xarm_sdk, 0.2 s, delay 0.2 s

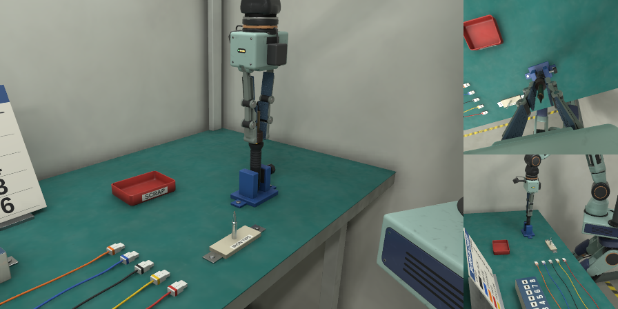R 406 217 143, 1 0 -100, 45 -89 1, 24. Camera -281 518 361, 88 -32 -34, -34 -94 1
arm.set_servo_cartesian([405.7, 216.7, 142.6, 179.6, -0.2, 26.5])
arm.set_gripper_position(146)

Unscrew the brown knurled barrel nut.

arm.set_servo_cartesian([406.7, 217.7, 142.6, 179.6, -0.2, 37.9])
arm.set_gripper_position(0)
